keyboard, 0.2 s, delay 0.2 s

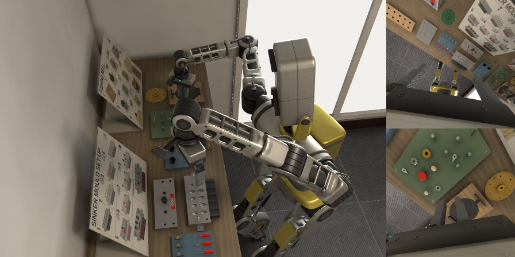R -85 1242 1285, 0 100 1, -91 0 41, 22. L -38 863 610, 0 100 0, -45 0 89, 110. Base. Camera 2166, -2 76 65, 100 3 0

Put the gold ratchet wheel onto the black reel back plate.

R> a5 f16 s41 z10
